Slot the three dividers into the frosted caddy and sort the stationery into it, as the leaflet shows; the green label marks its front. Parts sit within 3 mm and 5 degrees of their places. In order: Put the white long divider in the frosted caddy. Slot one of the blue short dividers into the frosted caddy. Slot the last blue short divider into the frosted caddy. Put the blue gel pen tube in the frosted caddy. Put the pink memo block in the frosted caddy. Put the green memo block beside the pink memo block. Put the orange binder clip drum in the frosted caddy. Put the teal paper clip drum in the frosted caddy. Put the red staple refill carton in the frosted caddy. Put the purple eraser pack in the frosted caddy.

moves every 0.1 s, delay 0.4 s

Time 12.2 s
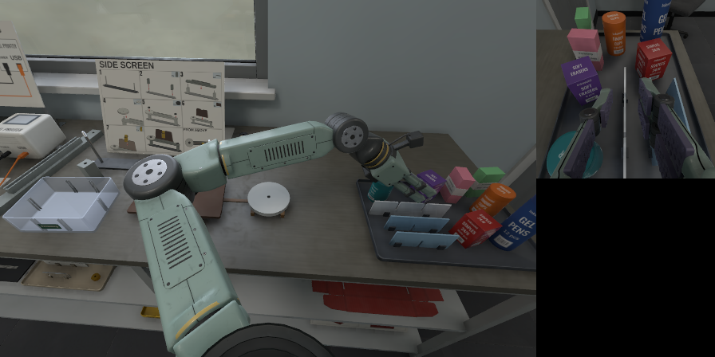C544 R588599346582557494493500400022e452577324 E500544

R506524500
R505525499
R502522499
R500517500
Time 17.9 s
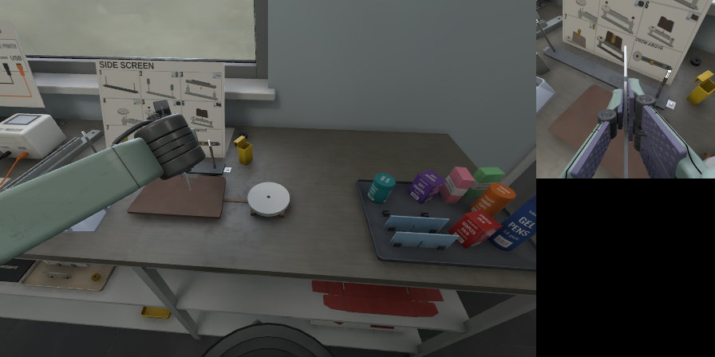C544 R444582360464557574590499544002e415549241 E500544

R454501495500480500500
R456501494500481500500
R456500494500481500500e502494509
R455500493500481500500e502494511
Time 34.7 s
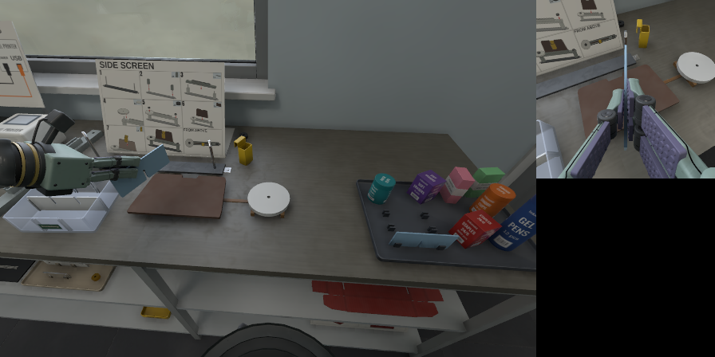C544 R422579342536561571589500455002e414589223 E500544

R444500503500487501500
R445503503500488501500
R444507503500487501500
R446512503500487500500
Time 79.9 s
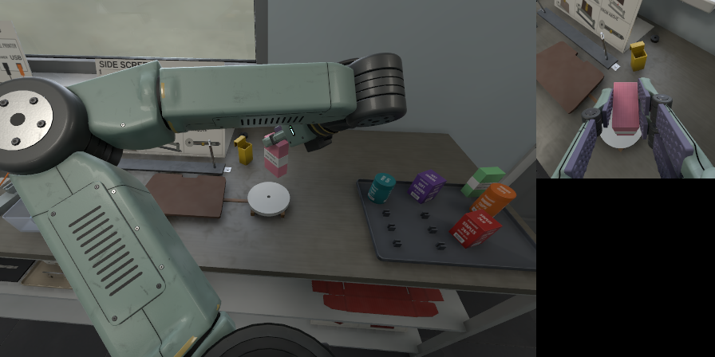C544 R498573357452567557577500564027e440536300 E500544

R442500503500489500500
R445500503500489500500
R446501502501489501500
R444501502501489501500
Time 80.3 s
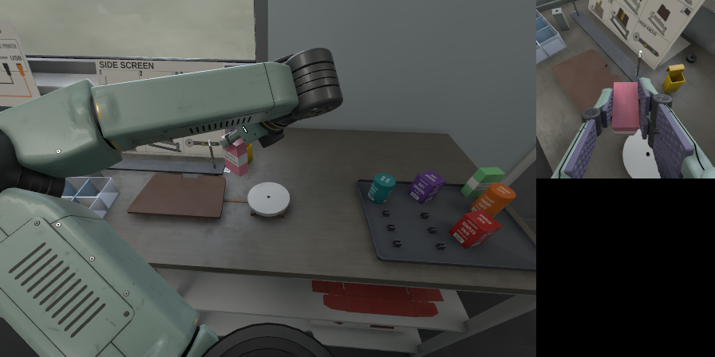C544 R474573358444567548565500576027e429540287 E500544

R444500502500489501500
R443500503500488500500
R445500503500489500500
R445501503500489500500e493508488
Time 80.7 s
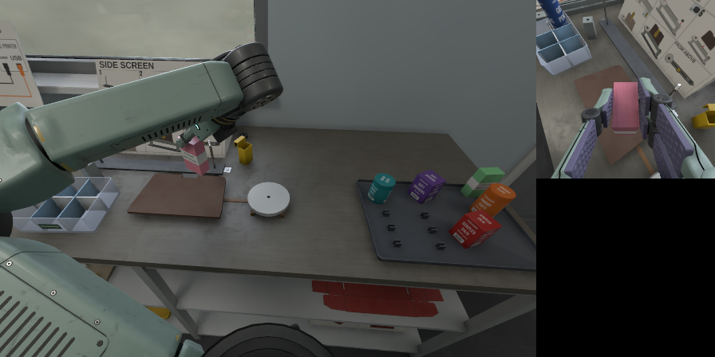C544 R451573359436567539552500585027e422543276 E500544

R445500502501489501500
R445500503501489501500
R444500503500489501500
R446501503500489500500
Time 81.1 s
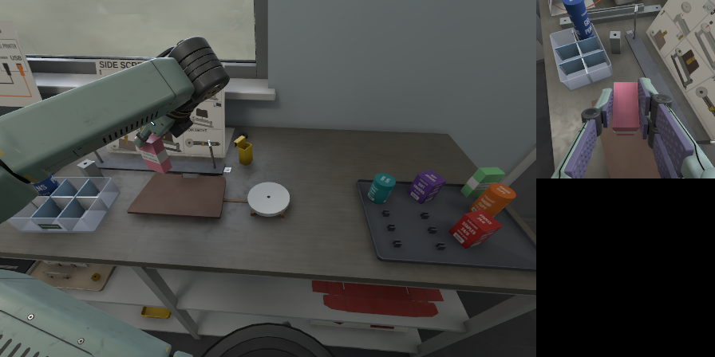C544 R427574360431567527537500593027e419546269 E500544

R445502503500489500500
R445503503501489501500
R446506503501490501500
R447510504500491501500
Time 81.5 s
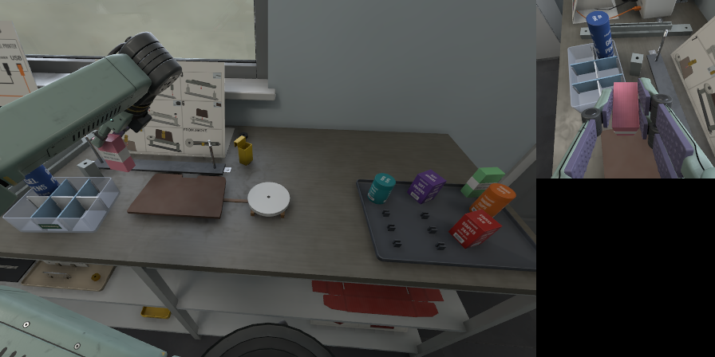C544 R406574361428567517523500597027e418547268 E500544

R452517504500493501500
R460524503501495501500
R476524502
R489519502
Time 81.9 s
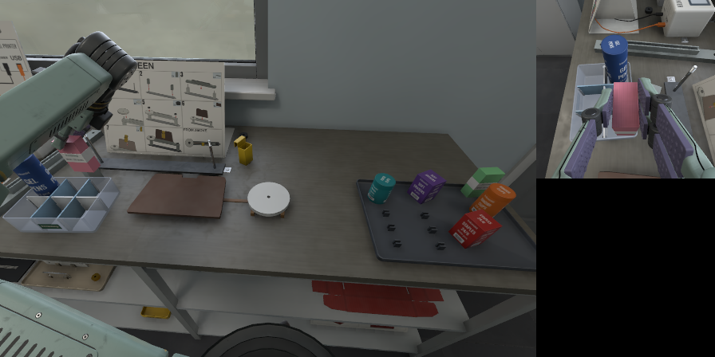C544 R380577362426567504505500600027e418550271 E500544

R498511502
R501504501500500500500
hold
hold
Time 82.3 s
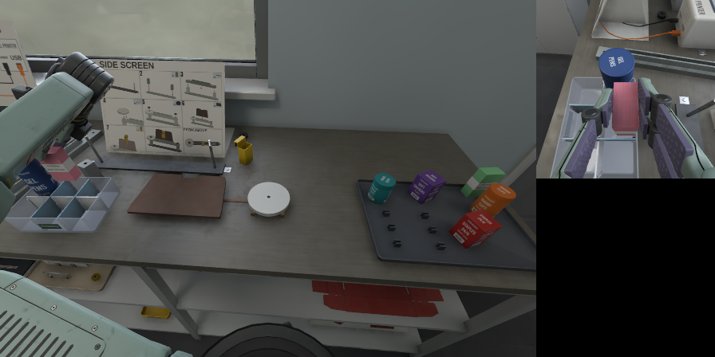C544 R368585362425567500500500600027e417555273 E500544

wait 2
R500503500
R500508500
R499516500
R500521500
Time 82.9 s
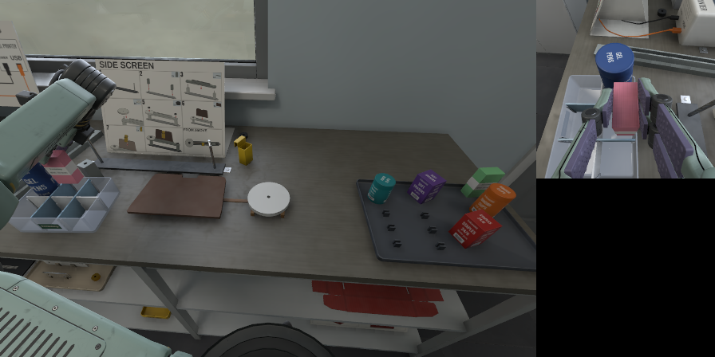C544 R368587363425567501500500600027e416556273 E500544

R500524500
R500524500
R500521500
R501516500
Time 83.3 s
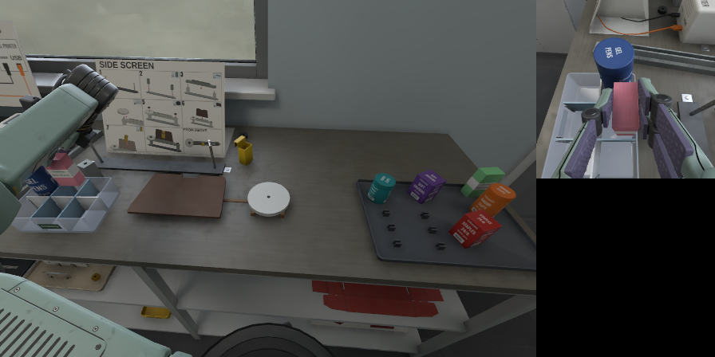C544 R367591363425567501500500600027e416558273 E500544

R501511500
R500508500
hold
hold
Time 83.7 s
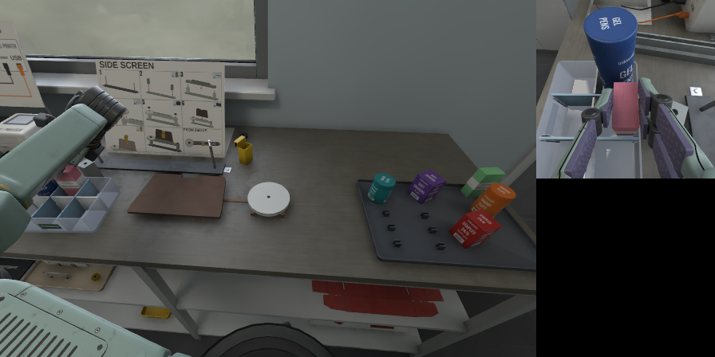C544 R367601363425566501500500600027e415563272 E500544

R500500500
hold
hold
hold
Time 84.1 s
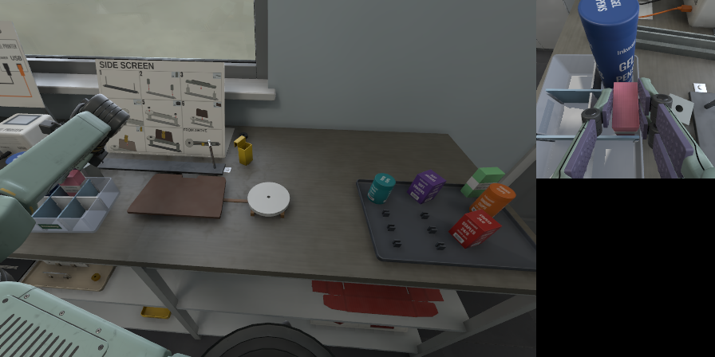C544 R367603363425566501500500600027e414564272 E500544

R500500500500500500510
R500500500500500500503
hold
hold
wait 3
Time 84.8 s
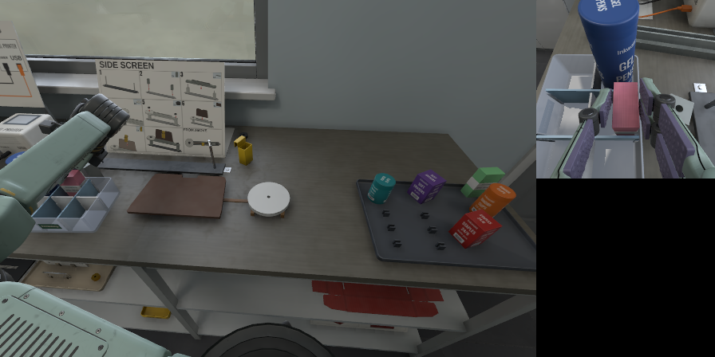C544 R367604363425566501500500600033e414564272 E500544

R500493500
R501485500
R503477500
R507474500
R522475500499501500500
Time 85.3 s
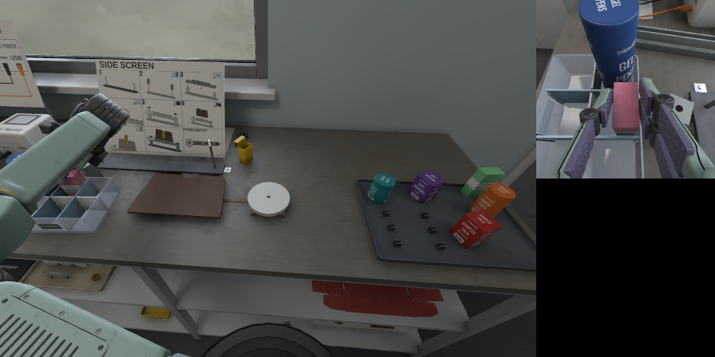C544 R367603363425566501500500600031e415563272 E500544

R539482499499502500537
R551490499500505500500
R555495499500506500500
R557499499500508500500
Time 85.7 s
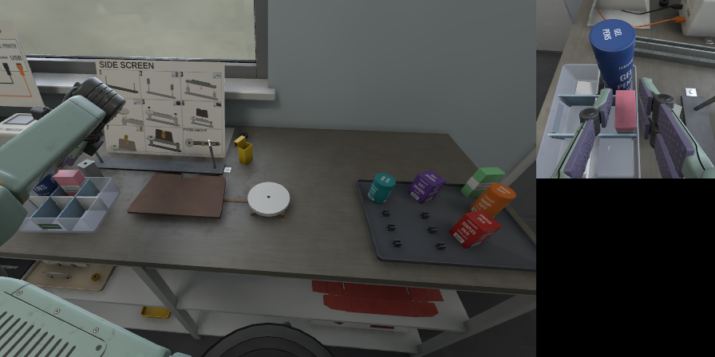C544 R372593363425567501501500600031e416558272 E500544

R557501500500509500500
R557501499500509500500
R559501500499509500500e507483506
R557501500499509500500e509480509
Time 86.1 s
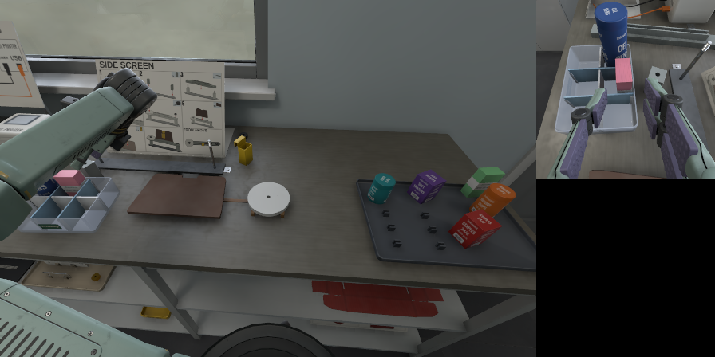C544 R394589363425566508510500599052e416555271 E500544

R558501499499509499500e509487513
R558502499500509499500
R557502500500509500500
R557501500500510500500
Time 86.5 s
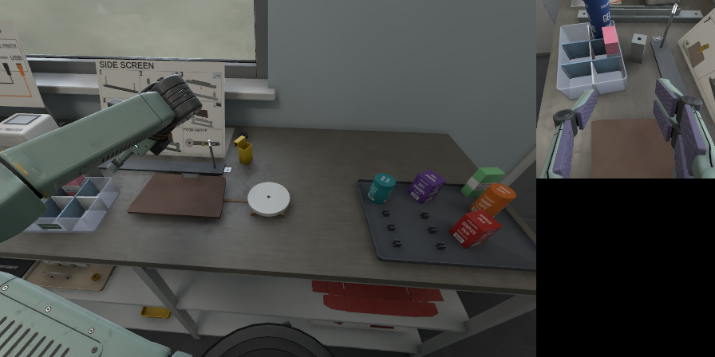C544 R418590362426565518524500597068e418550273 E500544

R557501499500510500500
R559501499500510500500
R557501500499509500500e521486528
R559501500499509500500e526478527
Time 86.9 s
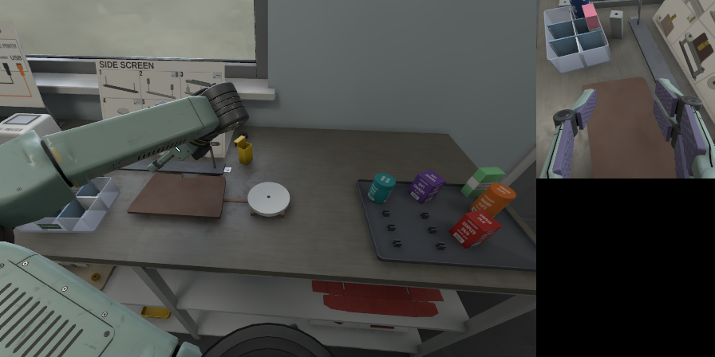C544 R439590362429565527535500594068e421548278 E500544

R558501499500509500500e526483527
R558501499500510499500
R558500500500510499500
R558500500500510500500
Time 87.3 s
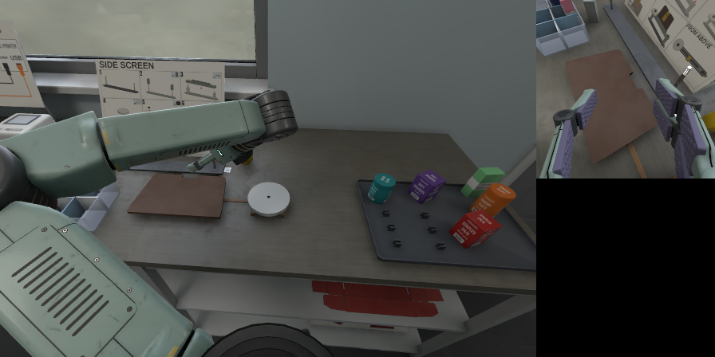C544 R467590362433564537549501587068e431542292 E500544

R557501499500509500500
R557501499500509500500
R558501499500510500500
R559500499500510500500
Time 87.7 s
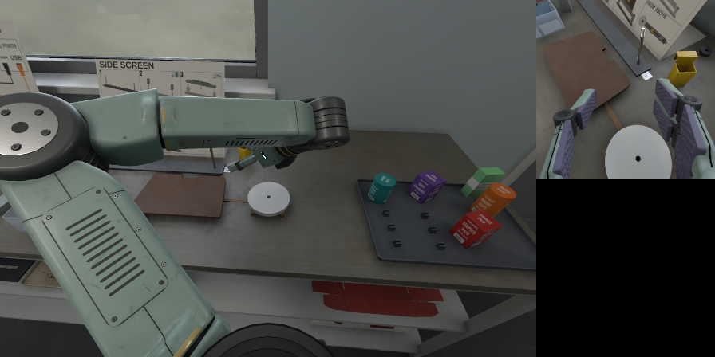C544 R491590362439564547561500579068e443539305 E500544

R557500500500510500500
R557500500500510500500
R557501499500510500500
R557501499501510500500
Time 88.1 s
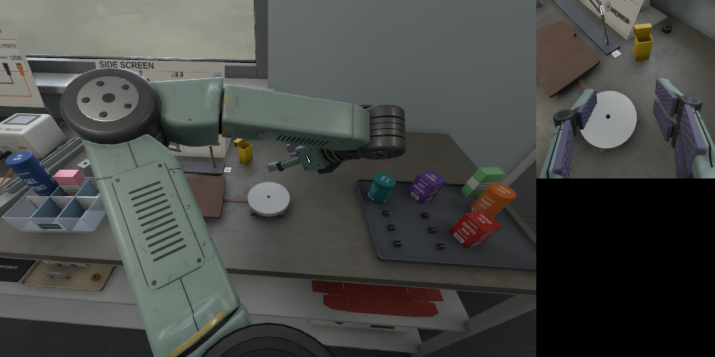C544 R516591361446564555572501570068e460538317 E500544

R558501499501510499500e544505514
R557500499500510499500e543507512
R558500499500510500500
R558501499501510500500
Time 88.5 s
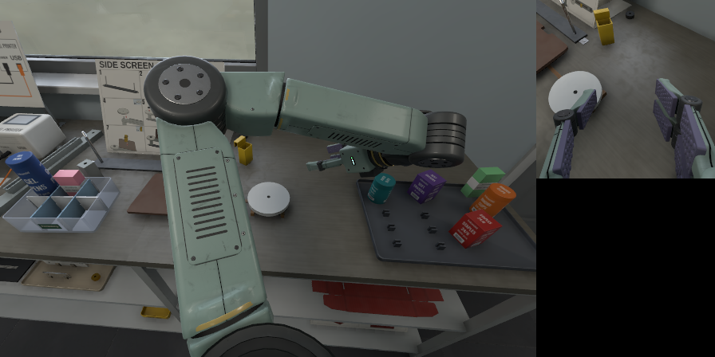C544 R540591361454563562581501559068e479538325 E500544

R558501499501510500500
R558500499500510499500
R558500499501511499500
R557500499501511500500
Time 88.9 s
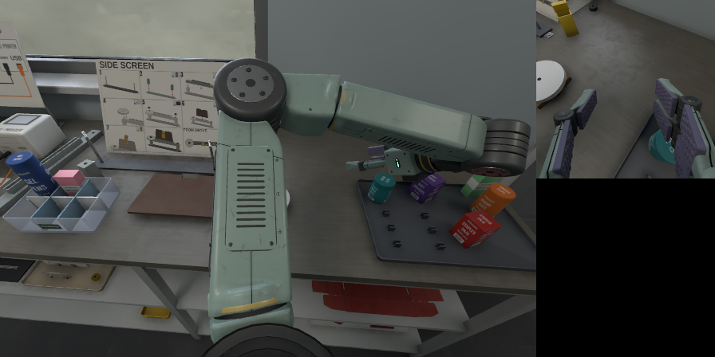C544 R561591361461563567587501549068e493540329 E500544

R558501499501510500500
R557501500500510499500
R558501500501511499500
R558500500501511499500
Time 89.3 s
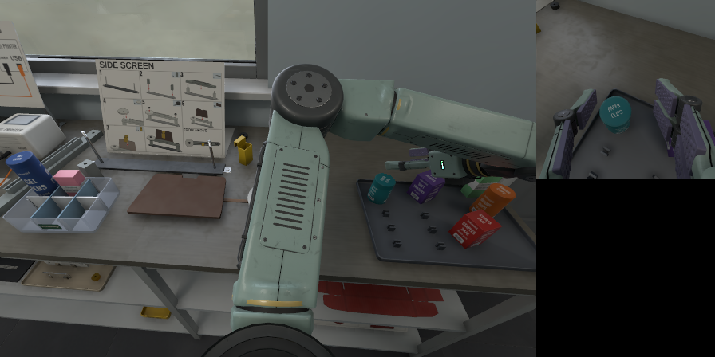C544 R589591360472563573594501535068e517542328 E500544

R558500499501510500500e539516489
R557500499501510500500
R558501499501510499500
R556500500501508499500
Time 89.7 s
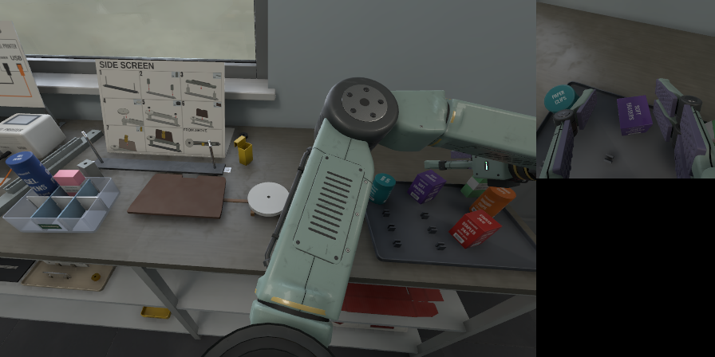C544 R610592360481562576597501523068e530545326 E500544

R550501500500505499500
R539500500501503499500
R526500500501502499500
R512499501
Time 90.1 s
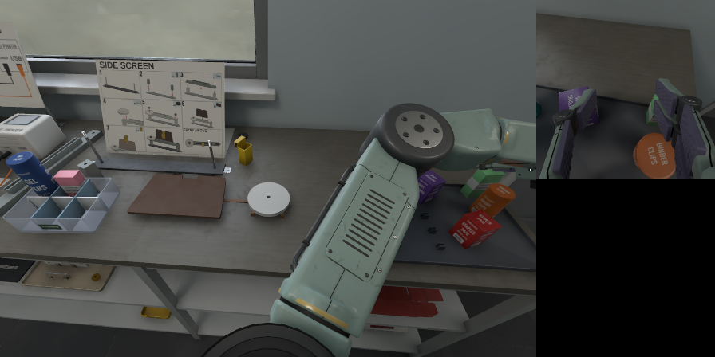C544 R637592359492562578600501510068e552552317 E500544

hold
R500500502
hold
R500501501
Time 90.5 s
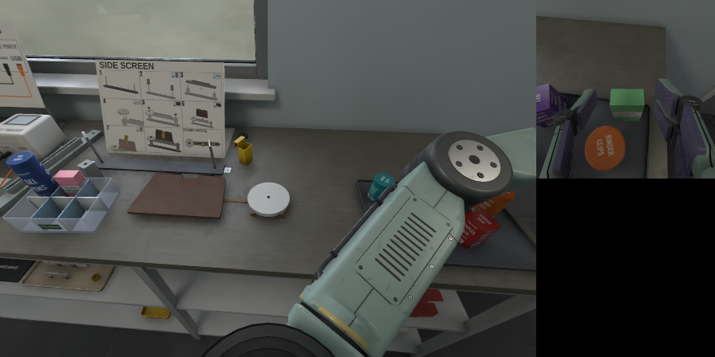C544 R649592359494562578600501507068e562556309 E500544

R499507505
R499514509
R499524509
R500529505
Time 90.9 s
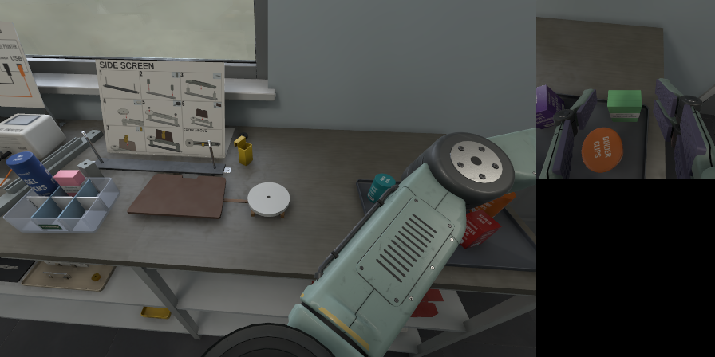C544 R649592359494562579600500507068e562556309 E500544

R500525502
R500516500
R500507500
hold
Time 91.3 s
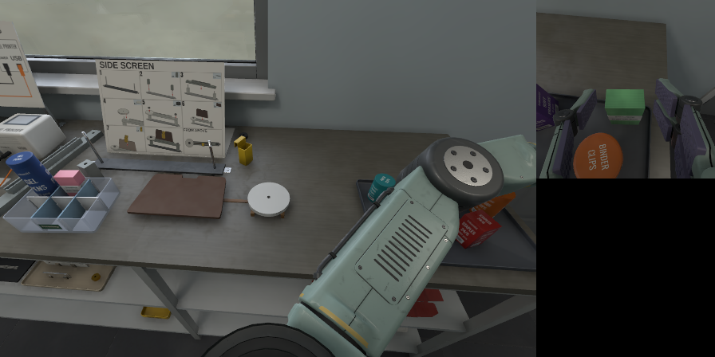C544 R649599362494562578600500507068e562559310 E500544

hold
R500500499500500500471
hold
R500500500
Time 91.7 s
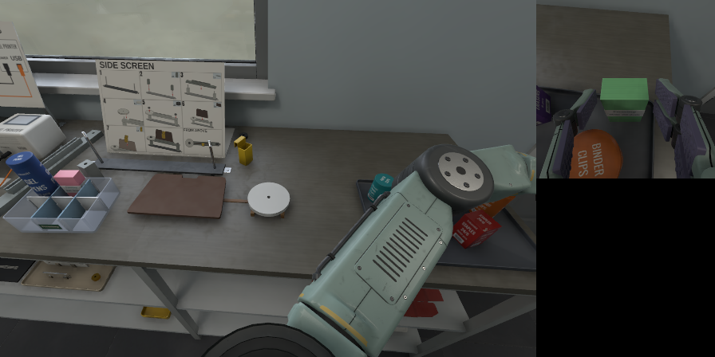C544 R649605362494562579600500507068e562562311 E500544

hold
hold
hold
hold
hold
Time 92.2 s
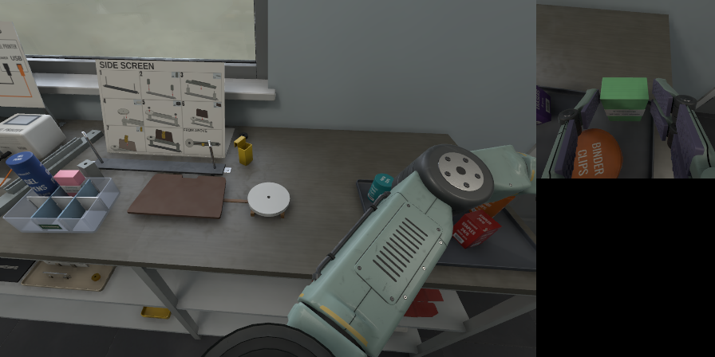C544 R649605362494561579600500507053e562562311 E500544

R500494500
R500485500
R500470500
R498458500
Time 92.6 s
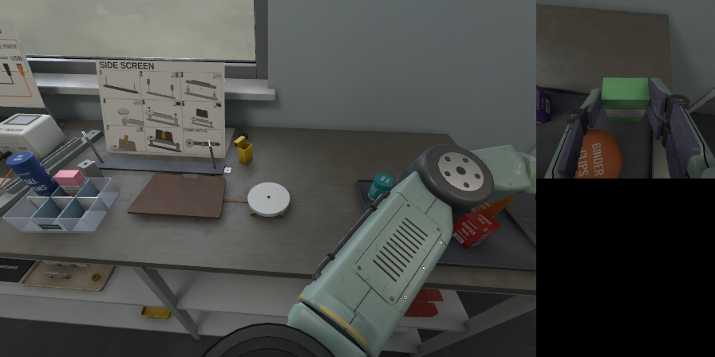C544 R649605362494561579600500507051e562562311 E500544

R489455499
R477459499
R462469499
R451479499
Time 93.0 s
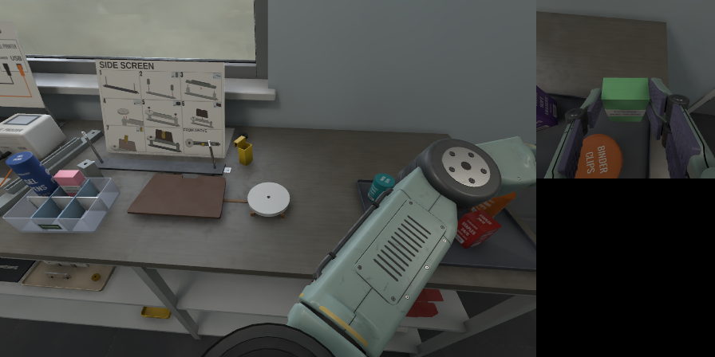C544 R649597362494562579600500507051e562559310 E500544

R444488499
R442494499499500501500
R442498499
R441498499
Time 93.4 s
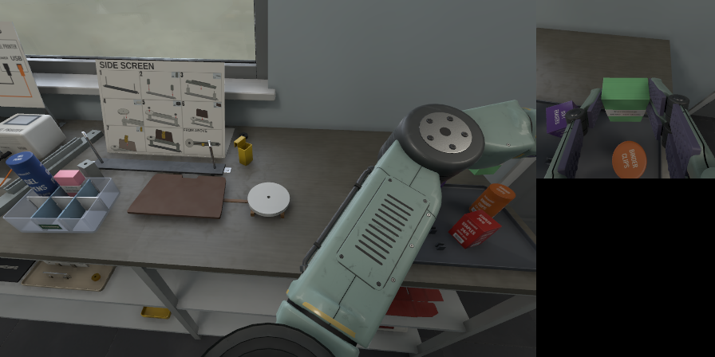C544 R634580362495561579600500506051e547546317 E500544

R442498498
R442498498e445499511
R441498498e444508511
R442499499500500500500e444507506
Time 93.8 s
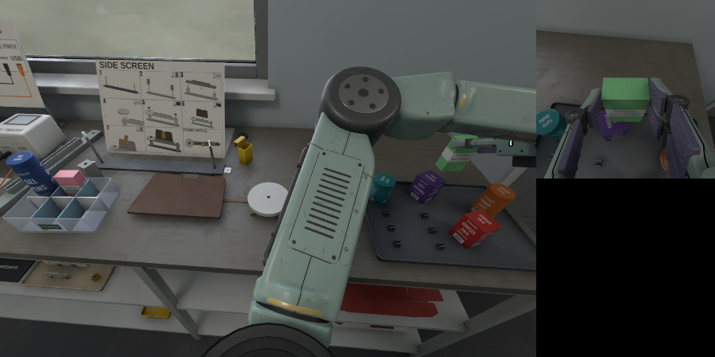C544 R610578361496561579600500505051e523540325 E500544

R441498499e442502500
R441498498
R442498498
R443498499499500501500
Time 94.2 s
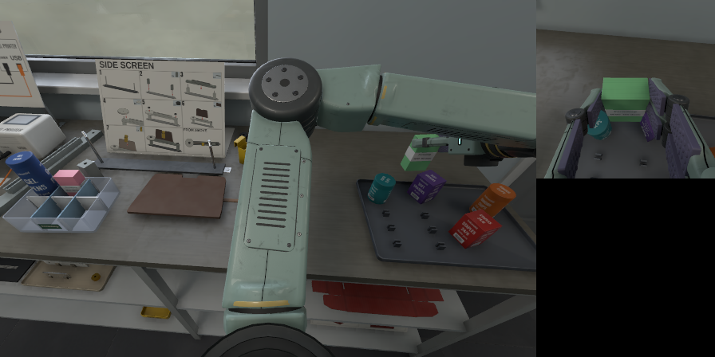C544 R586577360496561579600500505051e500540329 E500544

R442498499
R441498498
R442498498
R442498498e440510467
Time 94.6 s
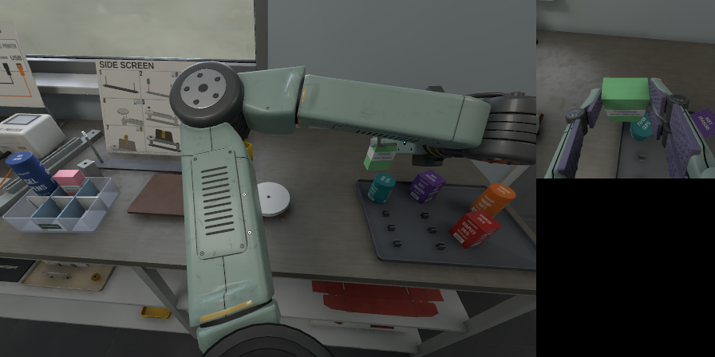C544 R565576359497561579600500504051e481540327 E500544

R441498499500500500500e441514461
R443498498
R442498498
R443498498
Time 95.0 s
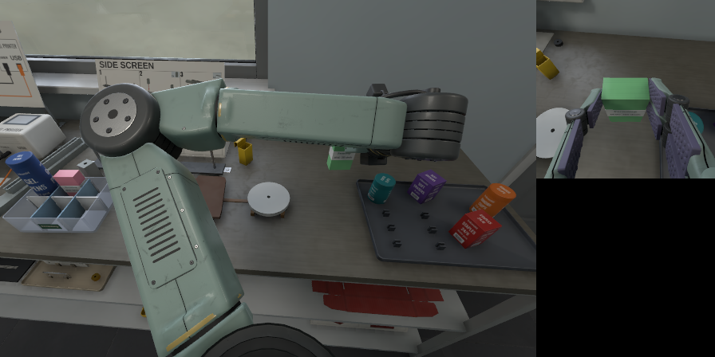C544 R541575358497562579600500504051e456544318 E500544

R442497498500500500500
R443497498
R443498498
R444498498
